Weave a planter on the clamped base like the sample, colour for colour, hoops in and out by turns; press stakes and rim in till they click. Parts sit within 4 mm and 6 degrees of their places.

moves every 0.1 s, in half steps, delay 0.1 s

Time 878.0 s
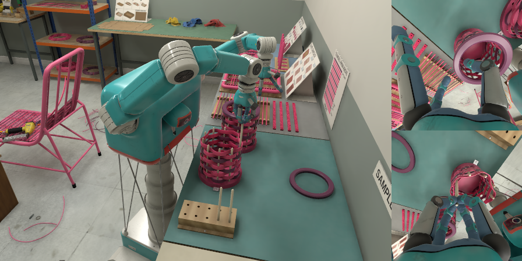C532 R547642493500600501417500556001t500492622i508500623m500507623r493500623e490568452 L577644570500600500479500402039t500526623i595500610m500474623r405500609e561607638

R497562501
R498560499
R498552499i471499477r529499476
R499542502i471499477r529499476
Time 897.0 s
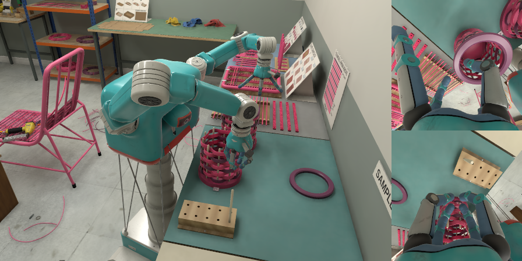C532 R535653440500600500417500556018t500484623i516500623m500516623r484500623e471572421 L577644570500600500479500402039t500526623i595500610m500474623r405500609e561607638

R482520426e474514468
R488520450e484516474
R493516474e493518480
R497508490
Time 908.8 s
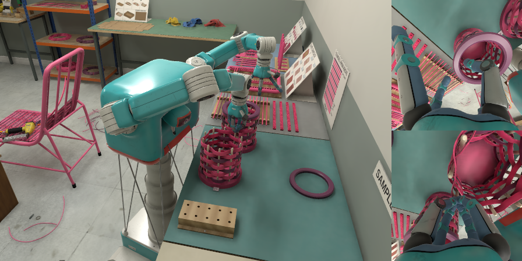C532 R545663517500600500418500557000t500495623i505500625m500506623r494500624e505587461 L577643569500600500480500402039t500526623i595500610m500474623r405500609e562608637

R493474474t500498500i502500500m500502500r499500500 L528504457500486500500
R486456449t500497500i503500499m500503500r498500499 L536524437500480500500
R476452424t500490499i511500498m500511499r491500498 L541542424500476500500
R472458407t500484499i517500498m500518499r484500498 L546552423500476500500
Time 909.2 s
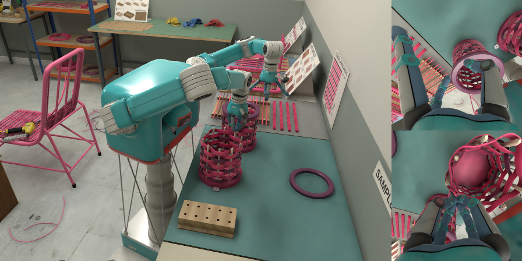C532 R542656507500600500418500557005t500491623i510500624m500509623r490500624e500582452 L584648557500600500494500400039t500526623i595500610m500474623r405500609e571612625

R468466401t500476500i524500499m500525500r477500499 L546560423500476500500
R463472399t500473500i527500500m500528501r472500500 L545562425501474498500
R460476400t500472500i529500500m500530500r471500500 L543562425499474497500
R457476401t500472500i529500500m500530500r470500500 L542564426499474497500
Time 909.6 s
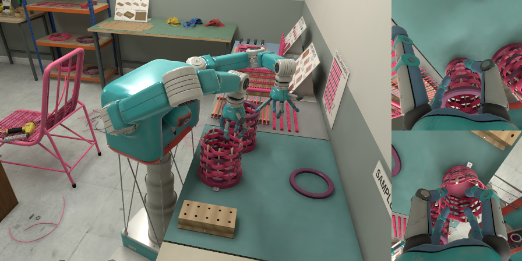C532 R535650485500600500418500557064t500461623i537500624m500538624r463500623e488578432 L595662540500600500513500401039t500526623i595500610m500474623r405500609e578620609

R455478402t500472500i529500500m500530500r470500500 L543566429498474499500
R453480402t500477500i527500499m500526499r473500499e422494430 L543568429500474500500
R452480404498500499500t500485500r482500499 L541570430501474498500
R449480407m500508499 L540572432499474497500
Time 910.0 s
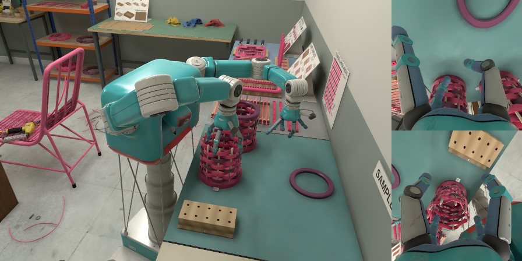C532 R525646463500600500418500557126t500431624i570500624m500570623r430500623e471577417 L604677524500600501533501405039t500526623i595500610m500474623r405500609e580628591

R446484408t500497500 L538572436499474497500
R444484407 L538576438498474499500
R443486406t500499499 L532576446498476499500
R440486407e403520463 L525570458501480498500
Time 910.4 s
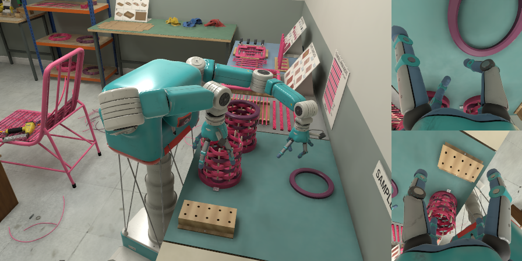C532 R513643442500600500418500557126t500428624i573500623m500573623r427500623e452581405 L613694511499600500550500413039t500526623i595500610m500474623r405500609e578636573

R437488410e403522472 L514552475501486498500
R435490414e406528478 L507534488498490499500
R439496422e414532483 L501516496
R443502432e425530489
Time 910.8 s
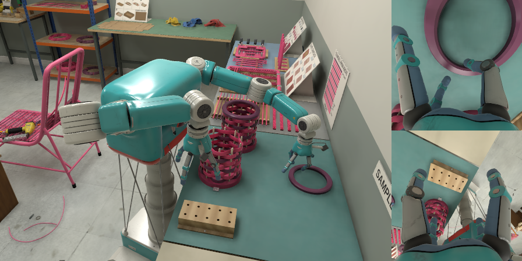C532 R499642423500600500418500557126t500427623i573500623m500573623r427500623e431587400 L615703507500600500557500418039t500526623i595500610m500474623r405500609e575640566

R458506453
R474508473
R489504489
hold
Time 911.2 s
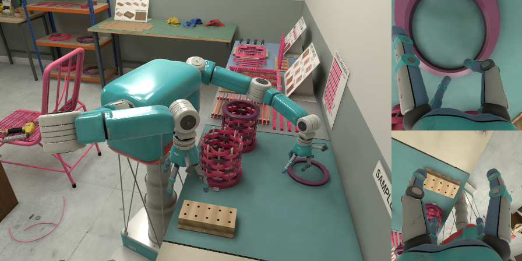C532 R493644416500600500417500556126t500427623i573500623m500573623r427500623e423590399 L615703507500600500557500418039t500526623i595500610m500474623r405500609e575640566

hold
hold
hold
L501494513
R497498501 L503490529
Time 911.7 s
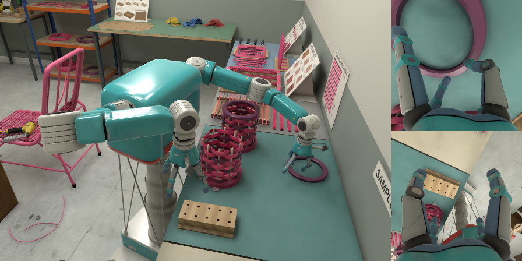C532 R493644416500600500417500556126t500427623i573500623m500573623r427500623e423590399 L615703508500600500557500418039t500526623i595500610m500474623r405500609e575640567

L506484554
L506482576
L508486587
L508496583
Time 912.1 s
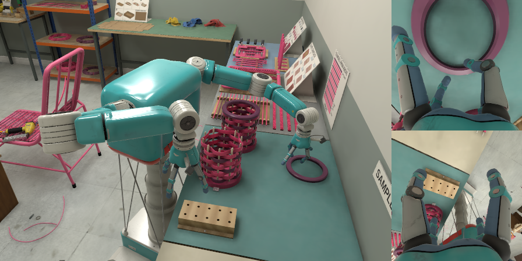C532 R493644416500600500417500556126t500427623i573500623m500573623r427500623e423590399 L617700523500600500557500418039t500526623i595500610m500474623r405500609e579639583

L506508556
L502516527
L501512509
hold
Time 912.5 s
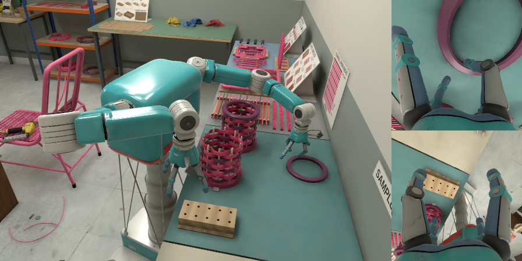C532 R493644416500600500418500557126t500427623i573500623m500573623r427500623e423590399 L618703530500600500557500418039t500526623i595500610m500474623r405500609e579640590

hold
hold
L498508499
L497518501501500498500
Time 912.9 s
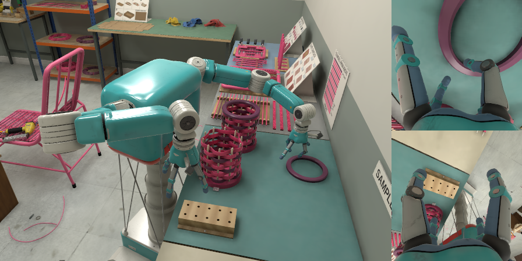C532 R493644416500600500418500557126t500427623i573500623m500573623r427500623e423590399 L618704530500600500557500418039t500526623i595500610m500474623r405500609e579640590

L497528501
L497528501t500495500i501500499m500505500r499500499
L497520501
L499510502t500495500m500506500
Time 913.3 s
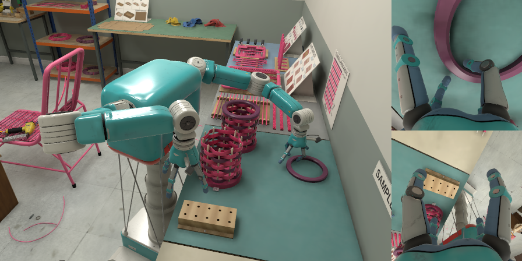C532 R493644416500600500417500557126t500427623i573500623m500573623r427500623e423590399 L618710531500600500557500418033t500523623i594500610m500476623r405500610e578643589

Lt500495500i502500498m500506500
Lt500495500m500506500
L498498499t500495500m500506500
Lt500495500m500506500
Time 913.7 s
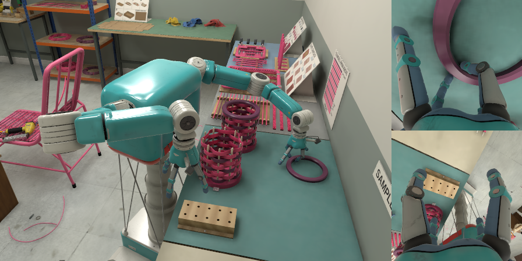C532 R493644416500600500417500557126t500427623i573500623m500573623r427500623e423590399 L618711531500600500557500418022t500517623i594500610m500483624r405500610e578644589

Lt500495500m500506500
Lt500494497i502500498m500510495
Lt500483489i499500500m500525483r501500501
L499498502t500474480i497500502m500537468r503500503
Lt500472478i495500504m500538466r506500505
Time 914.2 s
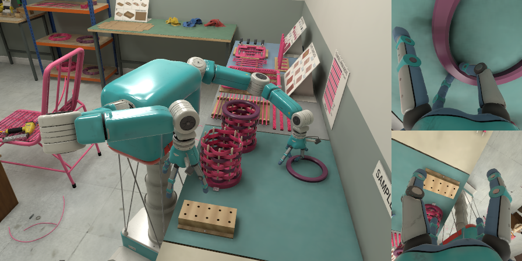C532 R493644416500600500417500557126t500427623i573500623m500573623r427500623e423590399 L618711531500600500557500418016t500515623i591500613m500486623r406500611e578644589

Lt500472479i496500503r507500505
L500494500i497500502r506500504
L498484499t500473480i498500501r504500503
L498470499500502500500r506500504
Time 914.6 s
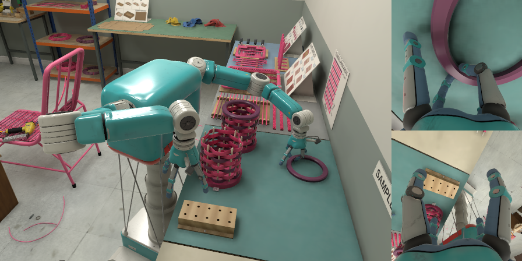C532 R493644416500600500417500557126t500427623i573500623m500573623r427500623e423590399 L618710530500600501557500418015t500514622i584500618m500486623r413500616e578643589

L497446501500508500500
L493426501500516500500r503500502
L484408498500524500500
L473400498500528500500
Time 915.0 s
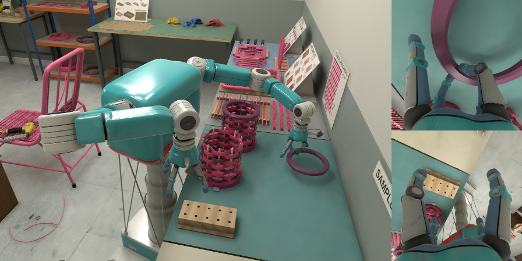C532 R493644416500600500417500557126t500427623i573500623m500573623r427500623e423590399 L616695530500600501547501412015t500514622i581500620m500486623r417500619e580636592

L460400497497528501500
L451406498499528502500
L441412496500528500500
L431418494500528500500
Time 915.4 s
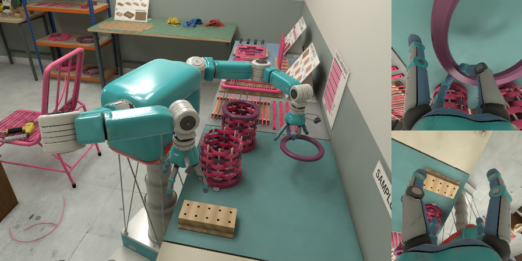C532 R493644416500600500417500556126t500427623i573500623m500573623r427500623e423590399 L606675530500600500527500404015t500514622i581500620m500486623r417500619e580626596

L423426493500528500500
L417434493500528500500
L410442492499528502500
L407450491499528502500
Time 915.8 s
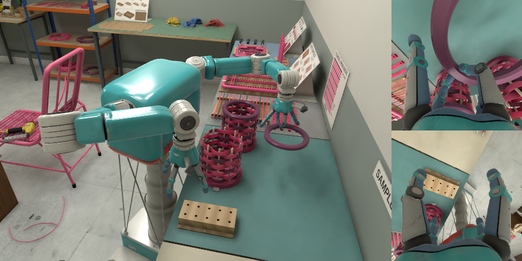C532 R493644416500600500417500556126t500427623i573500623m500573623r427500623e423590399 L588661528501600500506500400015t500514622i581500620m500486623r417500619e580620598

L404456492500526500500
L400460491500526500500
L399466490499528502500e497464481
L398472492499528502500e494452478
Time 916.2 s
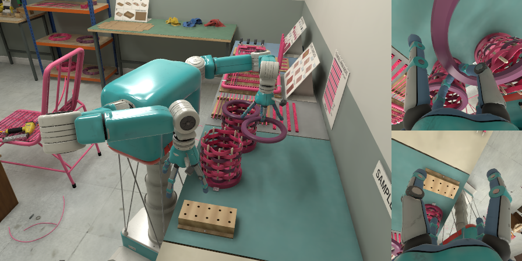C532 R493644416500600500417500556126t500427623i573500623m500573623r427500623e423590399 L567653526501600500485500401015t500514622i581500620m500486623r417500619e579614595

L395480493499528502500
L396488491499528502500
L409504492500526500500
L423516493500522500500
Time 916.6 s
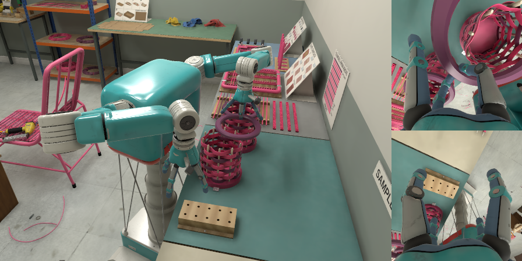C532 R493644416500600500417500557126t500427623i573500623m500573623r427500623e423590399 L546651524501600500465500406015t500514622i581500620m500486623r417500619e579609587

L450520495499516502500
L475518499499510502500
L489512500
hold
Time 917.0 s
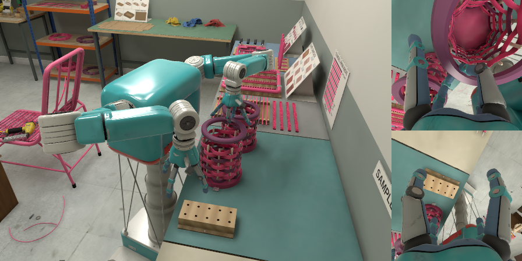C532 R493644416500600500417500556126t500427623i573500623m500573623r427500623e423590399 L539656524500600500457500410015t500514622i581500620m500486623r417500619e579611582

hold
hold
L500506500
L498516499
L497522501
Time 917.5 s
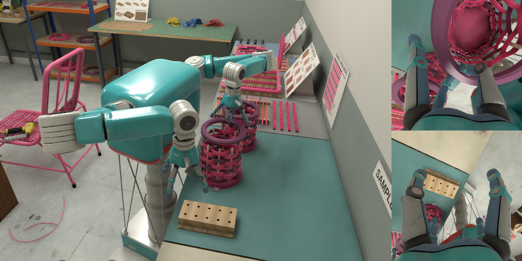C532 R493644416500600500417500557126t500427623i573500623m500573623r427500623e423590399 L539657523500600500457500409015t500514622i581500620m500486623r417500619e579613582

L497522501497500501500
L497520501
L497516501
L498512499
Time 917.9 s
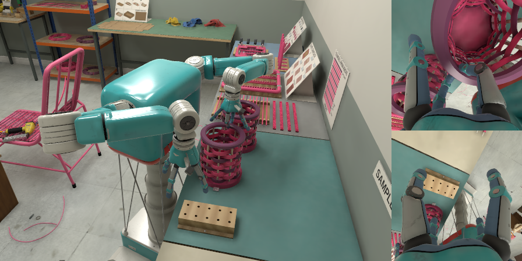C532 R493644416500600500417500557126t500427623i573500623m500573623r427500623e423590399 L538662523499600499458499409015t500514622i581500620m500486623r417500619e579616583

L500510500t500479486i503500498m500531477
L500506500t500492496i501500499m500512494
Lt500501500i501500500m500499500
Lt500502500m500498500
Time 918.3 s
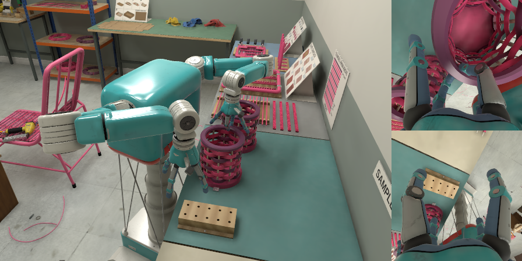C532 R493644416500600500417500557126t500427623i573500623m500573623r427500623e423590399 L538664523499600499457498410017t500515622i580500621m500485623r417500619e579617582

Lt500503500m500498500
L499500502t500504500m500497500
Lt500508500i507500495m500492500r494500496
Lt500506501i511500492r490500493
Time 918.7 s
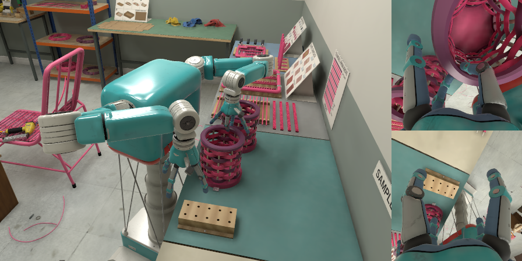C532 R493644416500600500417500557126t500427623i573500623m500573623r427500623e423590399 L538665523499600499457498410024t500519623i582500620m500482623r417500619e579617583

Li511500492
Li509500493r493500494
Lt500501500i506500495m500499500r495500495
L498496499t500504500m500497500r497500497
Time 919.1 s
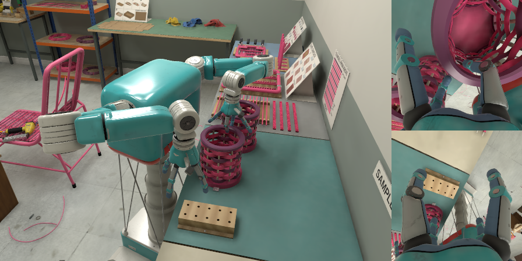C532 R493644416500600500417500557126t500427623i573500623m500573623r427500623e423590399 L538665523499600499457498410036t500524623i593500611m500475623r408500613e579617583

L497488501t500512500m500489500r494500495
L498476499t500520500m500480500
L495464491t500525500i501500499m500474500
L487456478t500527500m500472500r498500498
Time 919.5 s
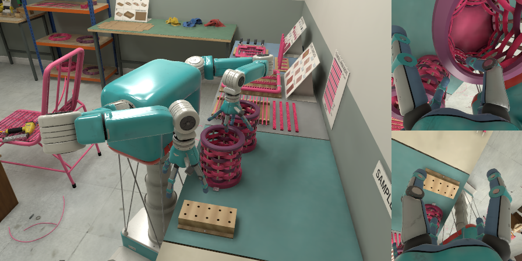C532 R493644416500600500417500557126t500427623i573500623m500573623r427500623e423590399 L538662523499600499458498409063t500539624i596500609m500463624r405500609e579615582

L477454456501500498500t500527499m500471499
L467460437503500499500t500520500m500477499
L466476433r499500499
L470492441t500506499r498500498
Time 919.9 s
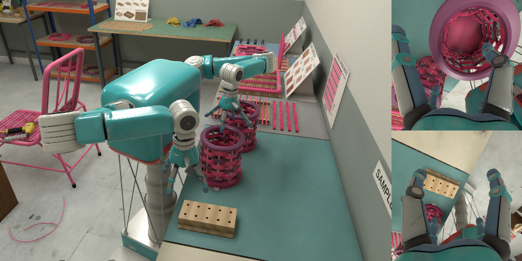C532 R493644416500600500418500557126t500427623i573500623m500573623r427500623e423590399 L533653512500600500457500409126t500569624i596500608m500430623r405500610e575609567

L482506465
L491512486
L497508497500500500500
L498502499
